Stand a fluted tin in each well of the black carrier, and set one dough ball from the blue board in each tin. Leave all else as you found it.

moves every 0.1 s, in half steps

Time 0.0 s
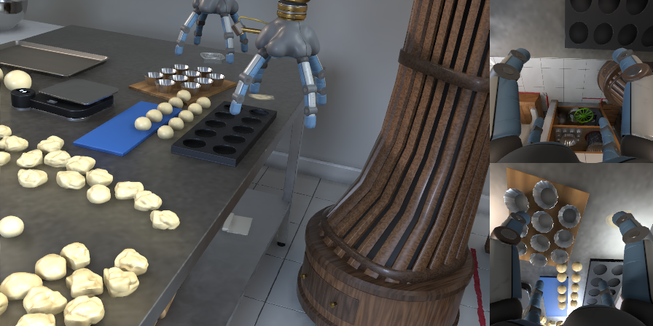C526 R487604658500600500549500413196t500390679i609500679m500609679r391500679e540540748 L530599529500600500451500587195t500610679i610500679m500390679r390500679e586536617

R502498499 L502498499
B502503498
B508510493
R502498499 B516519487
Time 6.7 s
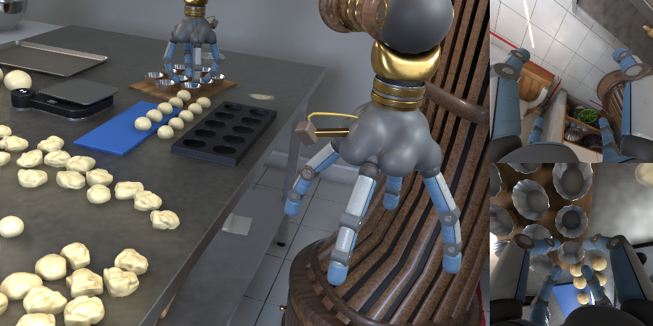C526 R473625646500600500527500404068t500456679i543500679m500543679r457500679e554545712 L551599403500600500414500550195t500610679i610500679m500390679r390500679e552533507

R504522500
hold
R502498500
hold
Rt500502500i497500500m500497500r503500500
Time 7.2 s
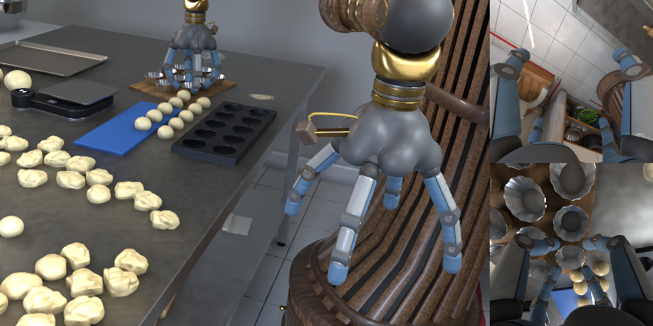C526 R474628646500600500527500404068t500456679i543500679m500543679r457500679e555545711 L551599403500600500414500550195t500610679i610500679m500390679r390500679e552533507

Rt500504500i495500500m500495500r505500500
Rt500504500i495500500m500495500r505500500
Rt500504500i495500500m500495500r505500500 L502498502
Rt500504500i496500500m500496500r504500500
Rt500501500i497500499m500497499r503500499
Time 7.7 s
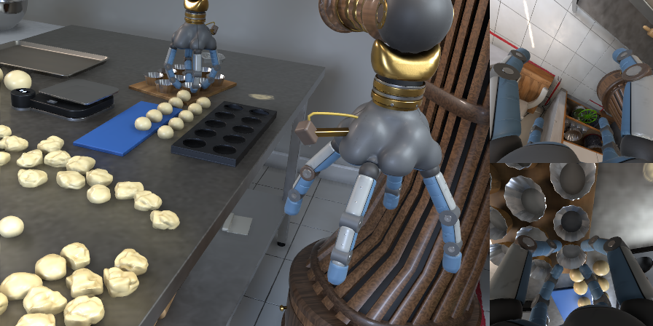C526 R474628646500600500527500404058t500461679i539500680m500538679r461500680e555545711 L551599403500600500414500550195t500610679i610500679m500390679r390500679e552533507

Rt500503499i493500497m500493497r508500497
Rt500504498i492500496m500492496
R502494500m500494497
R502474500
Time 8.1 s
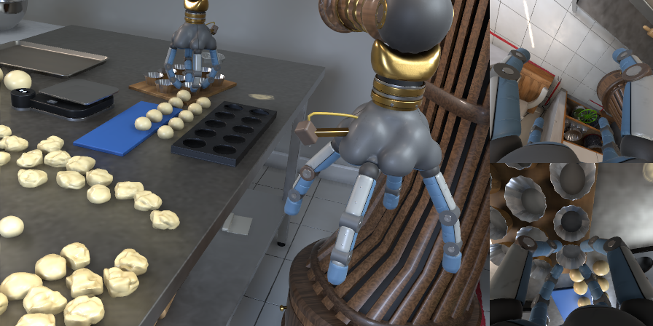C526 R474628646500600500527500404056t500461679i537500678m500537678r462500679e555545711 L551599403500600500414500550195t500610679i610500679m500390679r390500679e552533507

R504454494i493500498
R510450468500498500500
R519456438500496500500
R525472414500494500500
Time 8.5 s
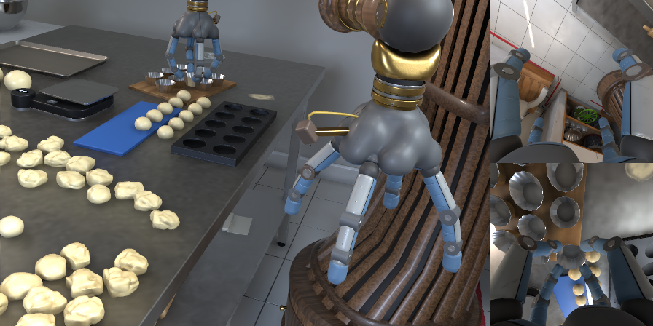C526 R476618639499600500529500404056t500462678i538500679m500537678r462500679e552544711 L551599403500600500414500550195t500610679i610500679m500390679r390500679e552533507

R529486402500494500500
R531496398500494500500
R531500398500494500500
R531504398500494500500
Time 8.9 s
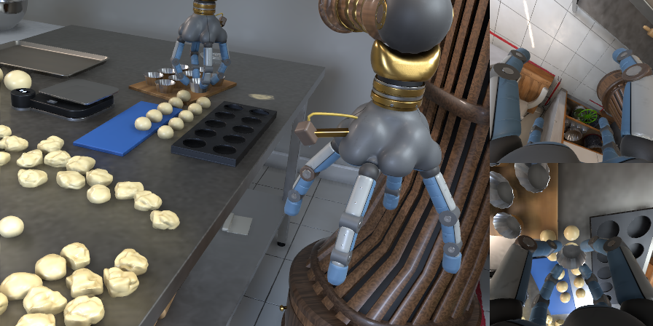C526 R482617616500600500533500406056t500462678i538500679m500537678r462500679e546547699 L551599403500600500414500550195t500610679i610500679m500390679r390500679e552533507

R529502400500494500500e465506437
R529502400e465504435
R531502400498496500500
R531502398498494500500
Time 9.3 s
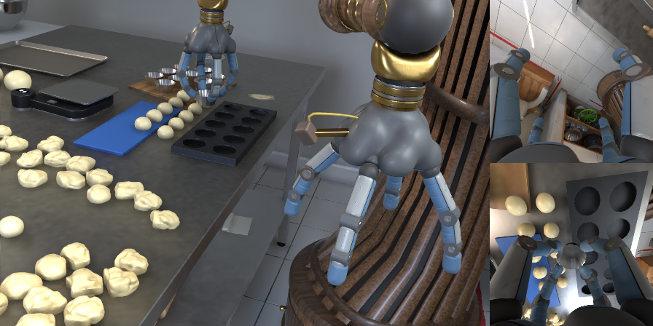C526 R488618593500600501536500407056t500462678i538500679m500537678r462500679e539549685 L551599403500600500414500550195t500610679i610500679m500390679r390500679e552533507

R529502400498494502500
R529502400498494502500
R529502402498494500500
R531502402498494500500
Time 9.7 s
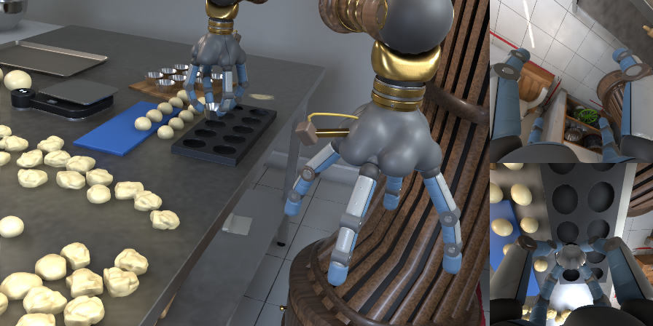C526 R495618571500600501541501409056t500462678i538500679m500537678r462500679e533549667 L551599403500600500414500550195t500610679i610500679m500390679r390500679e552533507

R529502402498494502500e473486420
R529500402498494502500e475482420
R527500410498494502500e481482420
R523500428e487486436
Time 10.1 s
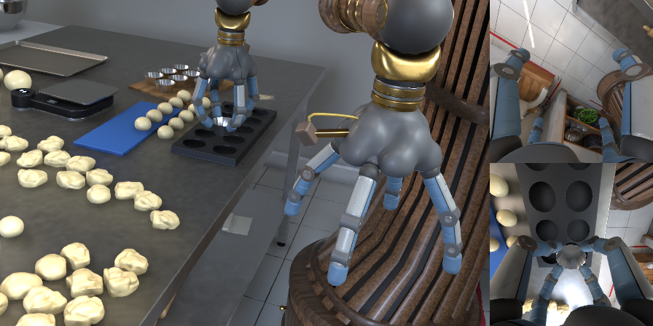C526 R501619549500600501545501411056t500462678i538500679m500537678r462500679e528546649 L551599403500600500414500550195t500610679i610500679m500390679r390500679e552533507

R515498452m500495499r508501497
R506498478498498500500
R502498496498498500500
hold
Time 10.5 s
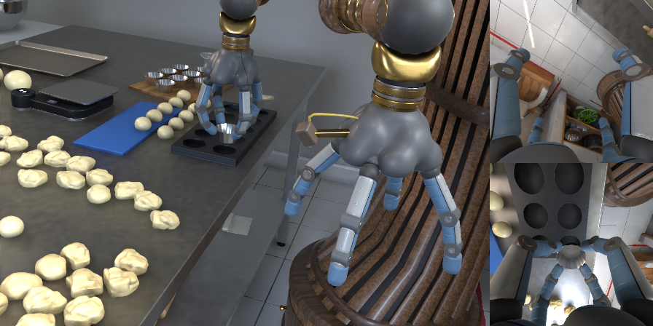C526 R503619541500600501546501411056t500462678i538500679m500537679r462500679e527544643 L551599403500600500414500550195t500610679i610500679m500390679r390500679e552533508

hold
hold
hold
R502500504
hold
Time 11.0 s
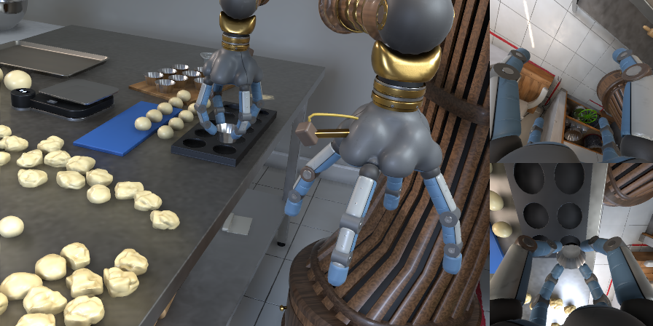C526 R503619542500600500546500411056t500462678i538500679m500537679r462500679e527545643 L551599403500600500414500550195t500610679i610500679m500390679r390500679e552533507

R500498504
hold
hold
hold
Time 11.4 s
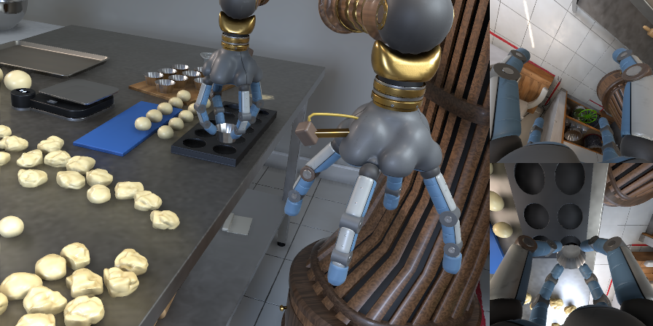C526 R503619542500600500546500411056t500462678i538500679m500537679r462500679e527545643 L551599403500600500414500550195t500610679i610500679m500390679r390500679e552533507

R498520504
R496540506
R498544506
R500538504
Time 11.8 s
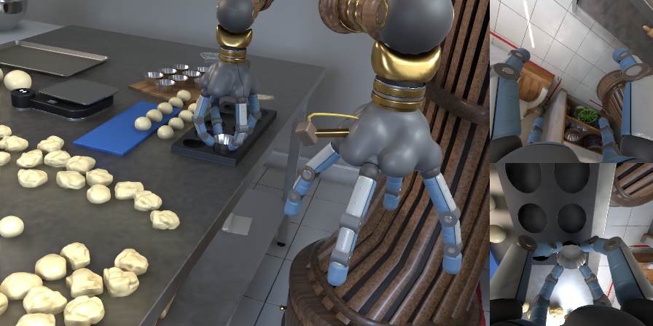C526 R502628542500600501546500411056t500462678i538500679m500537679r462500679e529546643 L551599403500600500414500550195t500610679i610500679m500390679r390500679e552533507

R502522504
R502504502498502500500
hold
hold
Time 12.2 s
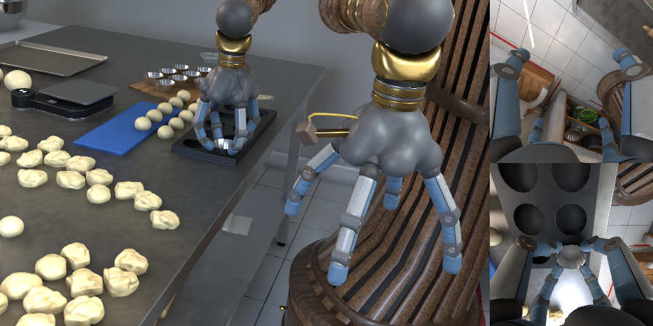C526 R502629542500600500545500411056t500462678i538500679m500537679r462500679e530547643 L551599403500600500414500550195t500610679i610500679m500390679r390500679e552533507

R502500504t500503499i495500499m499496499r506500498
Rt500501499i498500499m500499499r502500499
Rt500499500i501500500m500501500r499500500
Rt500499500m500501500r499500500
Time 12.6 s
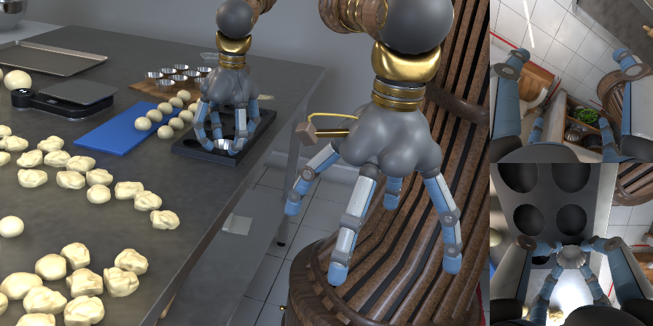C526 R502630543500600500545500411058t500461678i539500679m500538679r461500679e530547643 L551599403500600500414500550195t500610679i610500679m500390679r390500679e552533507

R502494502t500498500i502500500m500502500r498500500
R500488502t500497500i502500500m500503500r498500500
R500472502t500497500i504500500m500504500r496500500
R500454508m500504500r496500500
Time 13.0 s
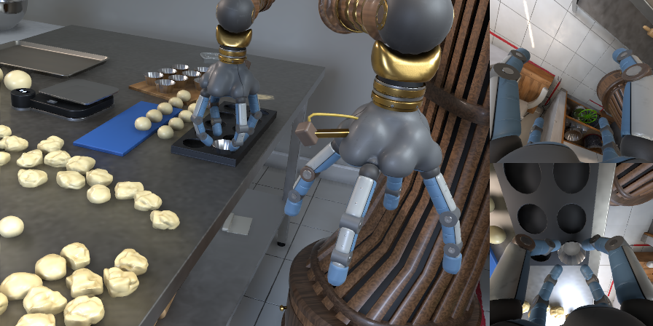C526 R502625543500600500545500411065t500458678i542500679m500542679r458500679e529546643 L551599403500600500414500550195t500610679i610500679m500390679r390500679e552533507

R490448530500502500500t500499500
R477454556500504500500e487492544
R467470578500506500500
R461484591500508500500
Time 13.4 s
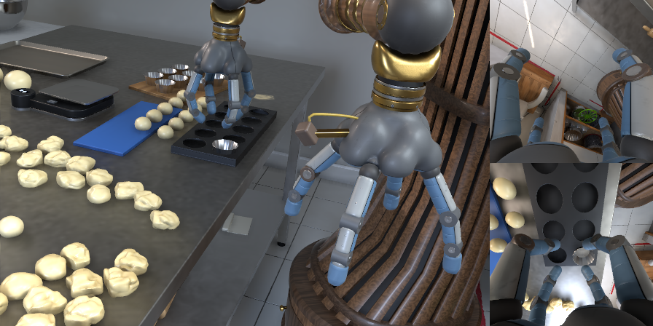C526 R496617556499600499542500409067t500457678i543500679m500544679r456500679e528546654 L551599403500600500414500550195t500610679i610500679m500390679r390500679e552533507

R459496595502508498500t500499501
R459502593502508498500
R459502593502508500500e509500560
R459502595502508500500e509496560
